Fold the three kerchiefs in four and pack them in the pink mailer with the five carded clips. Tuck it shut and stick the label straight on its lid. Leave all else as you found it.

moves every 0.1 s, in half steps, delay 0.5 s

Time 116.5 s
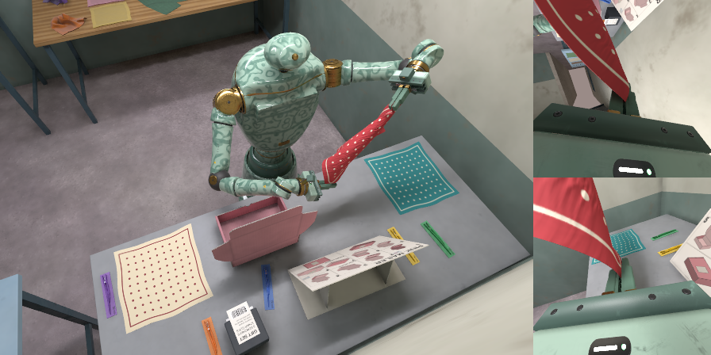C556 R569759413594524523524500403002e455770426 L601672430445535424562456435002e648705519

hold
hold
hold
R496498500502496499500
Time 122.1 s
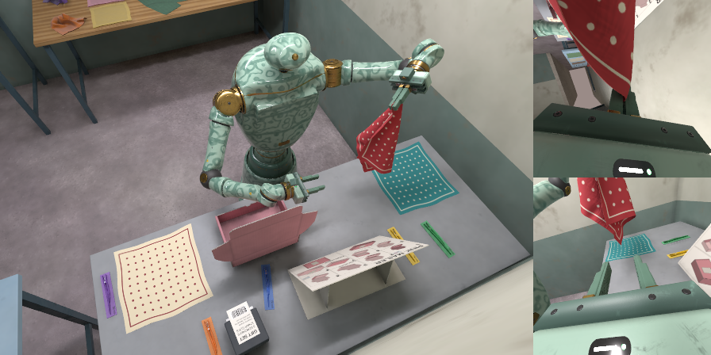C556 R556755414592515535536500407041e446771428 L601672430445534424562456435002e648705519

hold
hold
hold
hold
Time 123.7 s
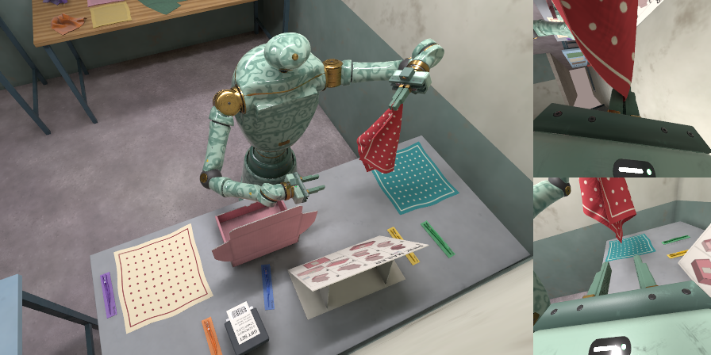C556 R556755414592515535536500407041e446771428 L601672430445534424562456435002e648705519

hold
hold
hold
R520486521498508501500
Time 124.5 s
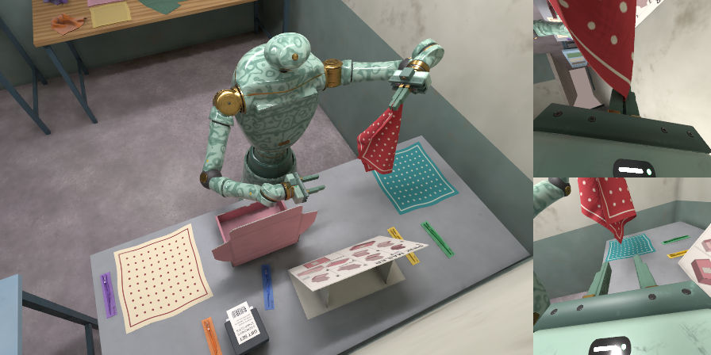C556 R556755414592515535536500407041e446771428 L601672430445534424562456435002e648705519

R546472541501518502504
R546474537499518503500
R543480532499518503500
R541484524501520502500
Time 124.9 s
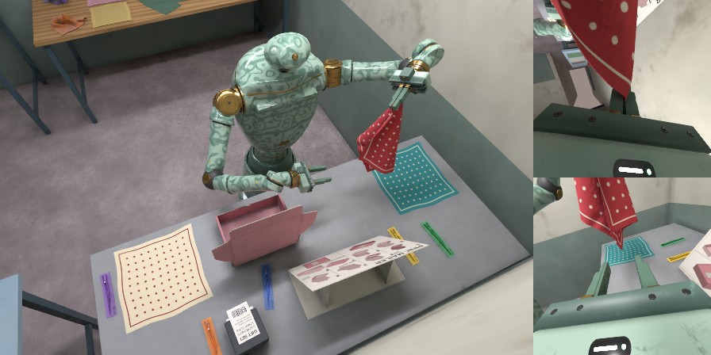C556 R564750422595517526526500403044e449771428 L601672430445534424562456435002e648705519

R540490520501518502500
R540494516499514503500
R539498514498508501503
R538498512500504500500
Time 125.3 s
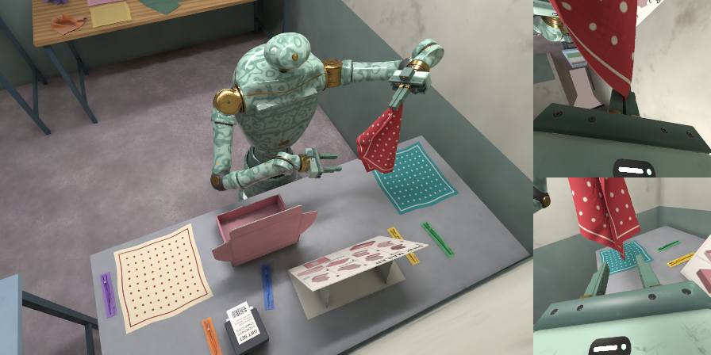C556 R574745430597519513514500401048e457771426 L601672430445534424562456435002e648705519

R538500512
R536502508
R535502507
R534502505
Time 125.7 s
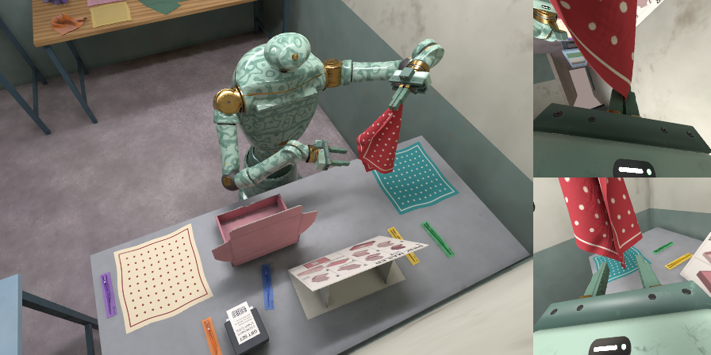C556 R584743434598520502502500400049e471772428 L601672430445534424562456435002e648705519

R533504503
R532506497
R531506495
R531508491
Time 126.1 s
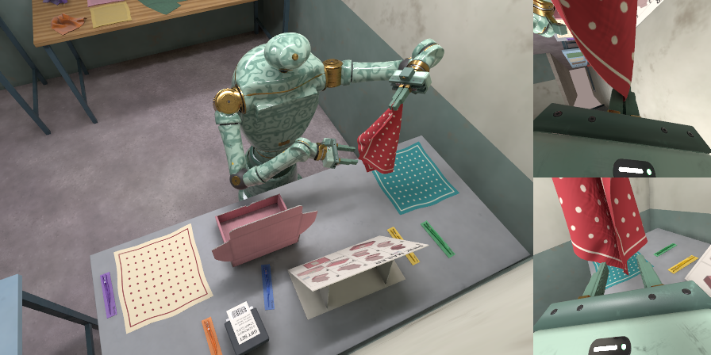C556 R590743436598520502502500400051e477772429 L601672430445534424562456435002e648705519

R528510488
R516508492
hold
hold
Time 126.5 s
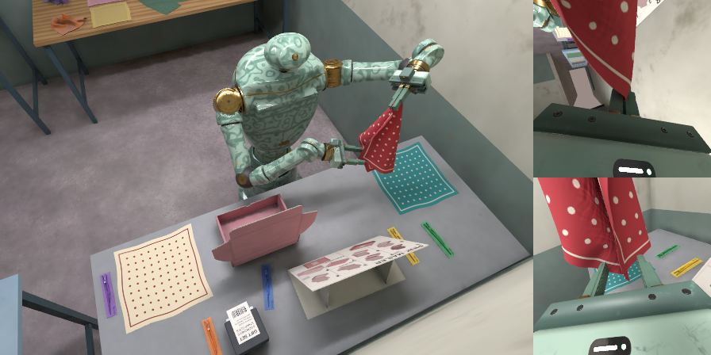C556 R598744436598520502502500400051e483772430 L601672430445534424562456435002e648705519

hold
hold
hold
hold
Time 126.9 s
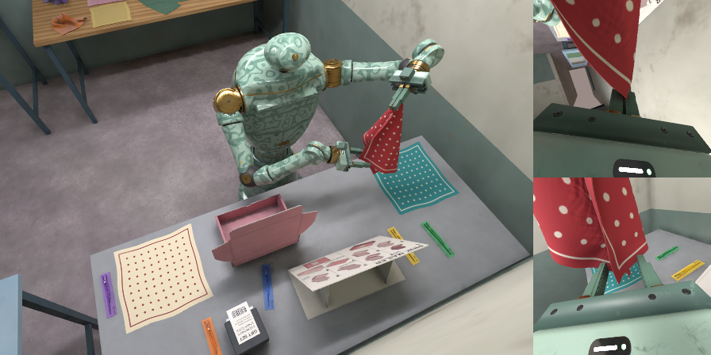C556 R602746434598520502502500400051e487771431 L601672430445534424562456435002e648705519

hold
hold
hold
hold
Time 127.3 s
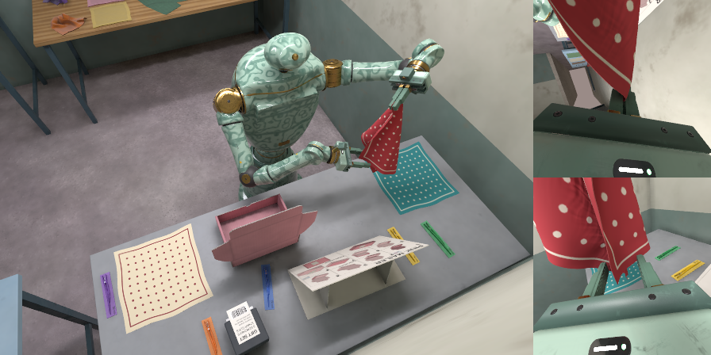C556 R602746434598520501501500400051e487771431 L601672430445534424562456435002e648705519

hold
hold
hold
hold
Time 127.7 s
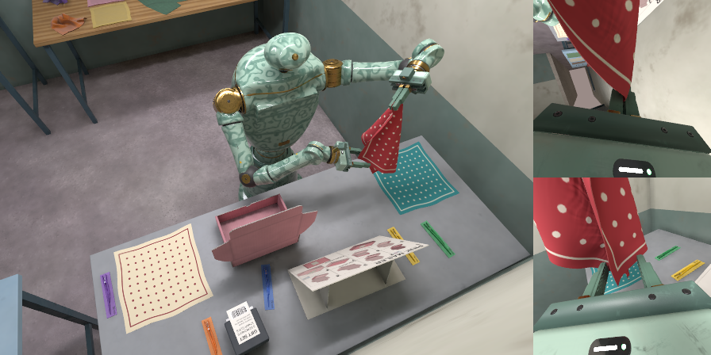C556 R602746434598520501501500400051e487771431 L601672430445534424562456435002e648705519

hold
hold
hold
hold
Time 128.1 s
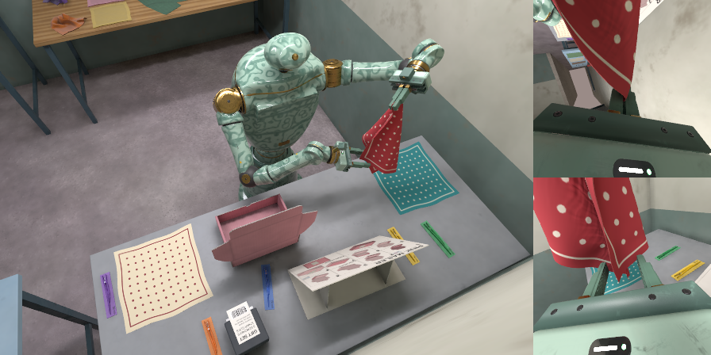C556 R602746434598520501501500400051e487771431 L601672430445534424562456435002e648705519

hold
hold
hold
hold
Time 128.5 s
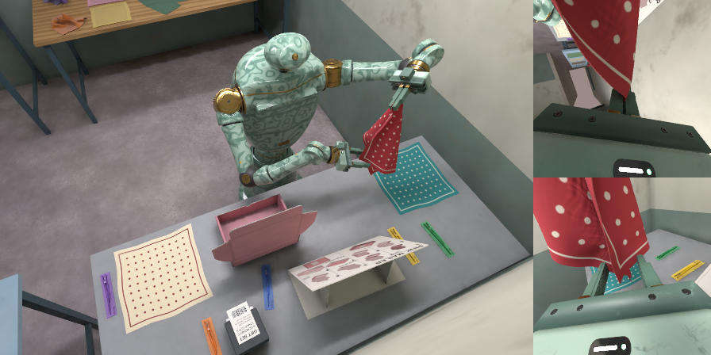C556 R602746434598520501501500400051e487771431 L601672430445534424562456435002e648705519

hold
hold
hold
hold
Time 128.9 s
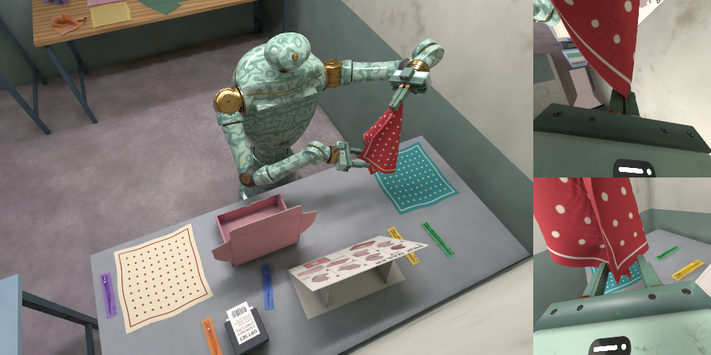C556 R602746434598520501501500400051e487771431 L601672430445534424562456435002e648705519

hold
hold
hold
hold
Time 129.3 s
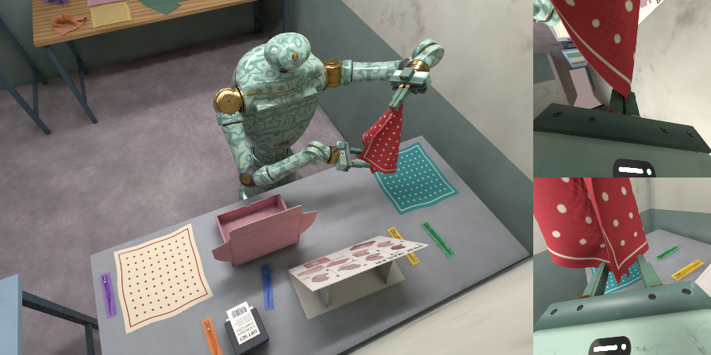C556 R602746434598520501501500400051e487771431 L601672430445534424562456435002e648705519

hold
hold
R500498500500500500460
R500498500500500500460
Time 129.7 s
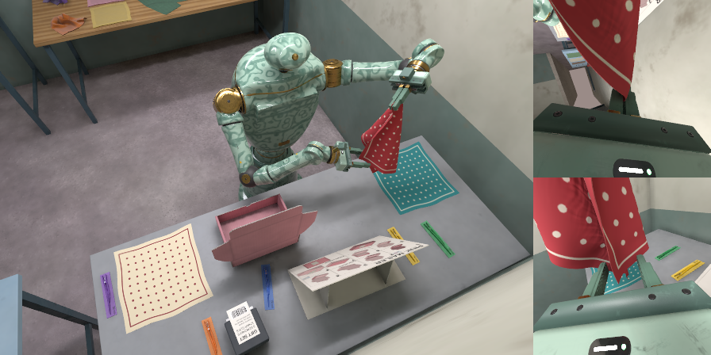C556 R602746434598520501501500400051e487771431 L601672430445534424562456435002e648705519

R500500500500500500460
hold
hold
hold
hold
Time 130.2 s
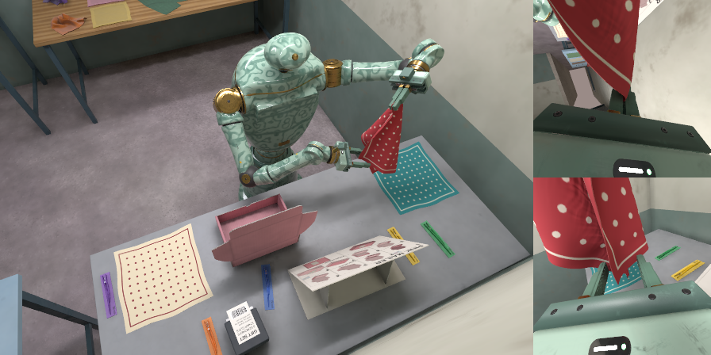C556 R602746434598520501501500400040e487771431 L601672430445534424562456435002e648705519

hold
R484498490496498509500 L510506502
R467498479490498516500 L524514503
R459498474489498522500 L530518502498500501500
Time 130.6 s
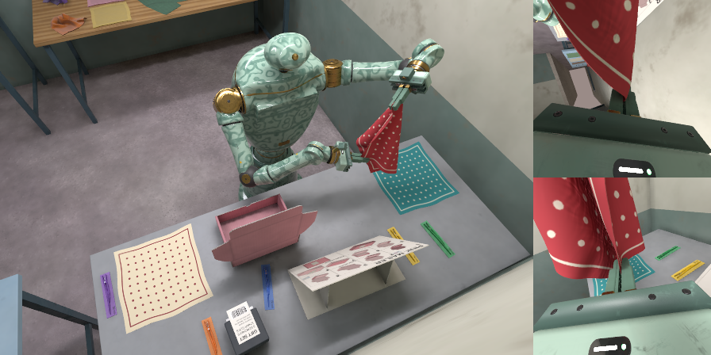C556 R602746434598520501501500400002e487771431 L601672430445534424562456435002e648705519

R462498475489496522500 L528520501
R462496475489496522500 L526522502497500499500
R462496475489496522500 L526522502
R462496475489498522500 L526522502
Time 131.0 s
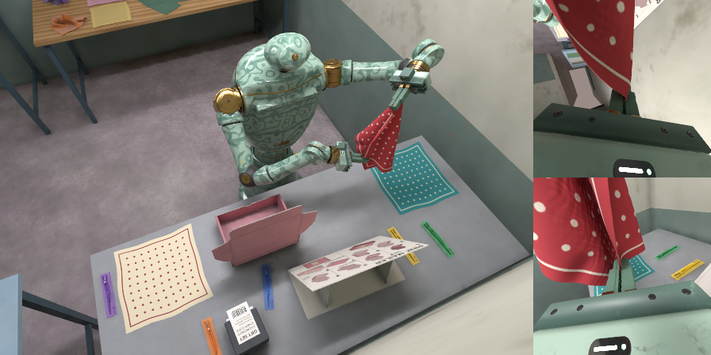C556 R600746432597524501502498400002e484768427 L603673430445534424562456435002e649706520

R465494475490498521500 L525522501498500501500
R465492475490496521500 L525526501
R465490475489496522500 L523526501497500499500
R465490475489498522500 L521528501
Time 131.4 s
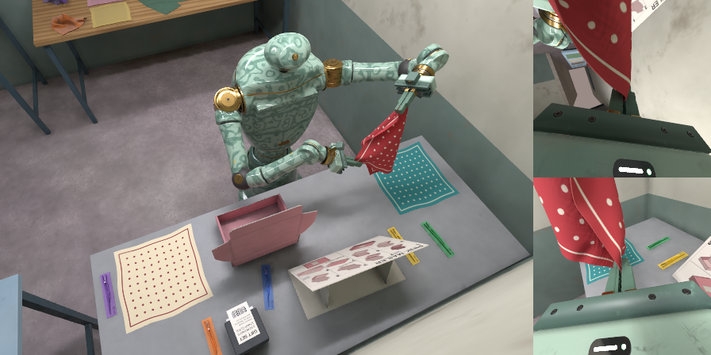C556 R592745427592538501505491401002e478758420 L609678430445533423562454436002e650710524

R466488477489498522500 L521528501
R467488476489496522500 L521530501498500501500
R469486475489496522500 L520530499
R471484474489498522500 L518532500
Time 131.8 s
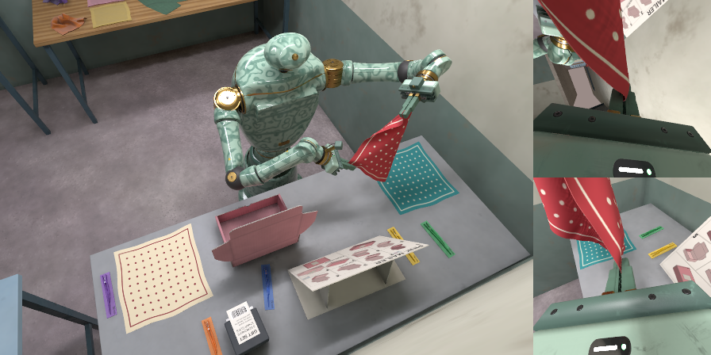C556 R584744421586551500509485402002e474748414 L614683431445532423562454436002e651714527

R472482476489498522500 L515534499497500499500
R473480478489498522500 L515536499
R474480480489496522500 L515538499
R474478480489496522500 L514538497498498501500
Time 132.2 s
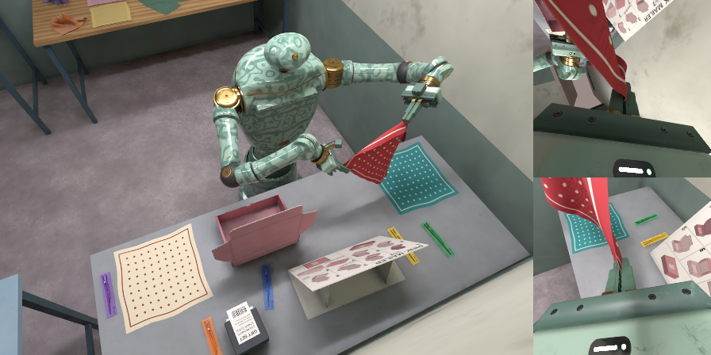C556 R578742417578562497513480403002e472740412 L618688431445531423562453437002e652716529

R476476479489498522500 L512540496
R478476480489498522500 L507540496
R481476481489498522500 L504540495499500498500
R484476481488498520500 L503540494497500499500
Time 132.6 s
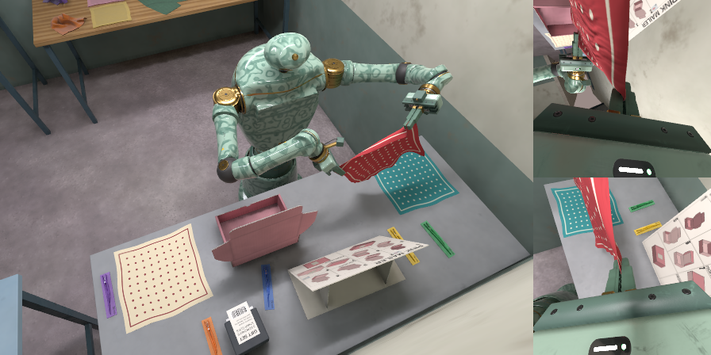C556 R571737412566574493519474405002e470726410 L622696430445530422562452438002e652720533

R485474481488498520500 L503540494
R485474481489496522500 L502542495
R486472482489496522500 L501544493497500499500
R489470483489498522500 L501544493
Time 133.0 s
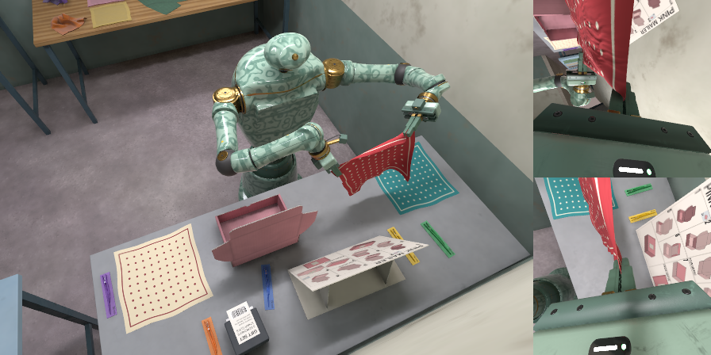C556 R566732407554583488525470408002e471714410 L624705429446529421563451439002e652724536

R490472485488498520500 L500542496
R493482490 L501526497
R495492496497500504500 L500510500
hold
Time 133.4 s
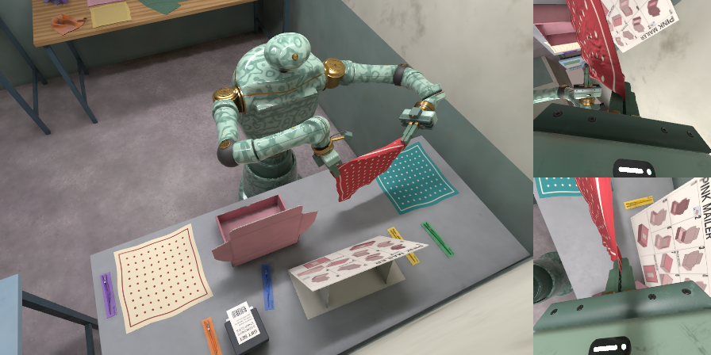C556 R564728404544588483531468410002e474706412 L624712428446528421562450439002e652726537

hold
hold
hold
hold
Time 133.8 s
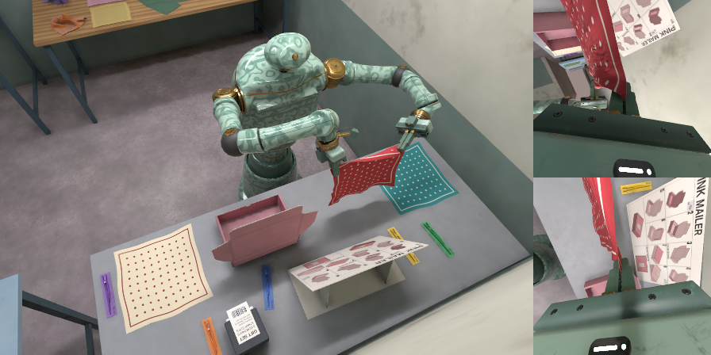C556 R562722401532592477537466413002e477697415 L624720426445527421562450440002e652728538

hold
hold
hold
hold
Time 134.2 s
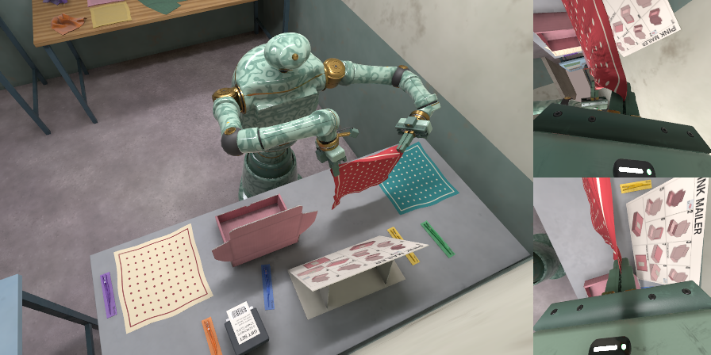C556 R562722401532592478536466413002e477696415 L624721426445527421562450440002e652728538

hold
hold
hold
hold
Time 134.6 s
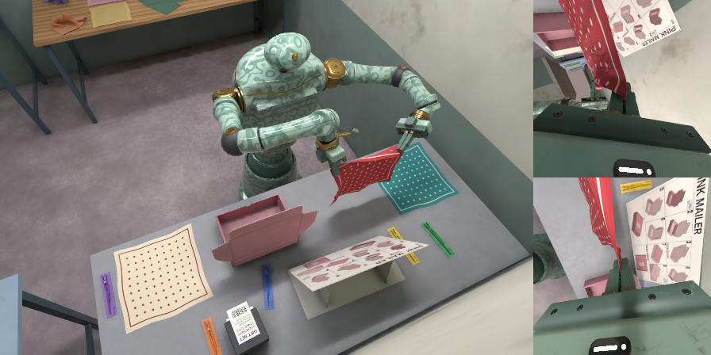C556 R562722401532592478536466413002e477696415 L624721426445527421562450440002e652728538

hold
hold
hold
hold
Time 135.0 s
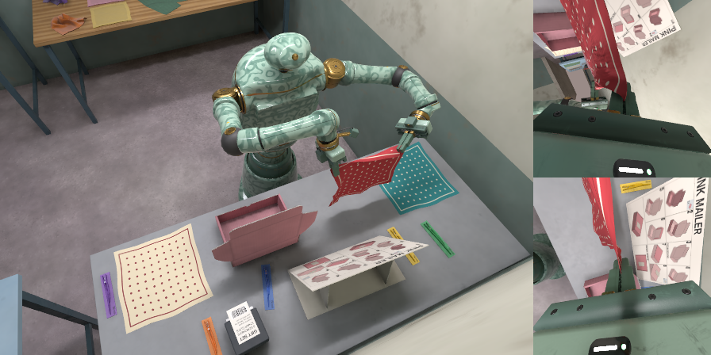C556 R562722401532592478536466413002e477696415 L624721426445527421562450440002e652728538

hold
hold
hold
hold
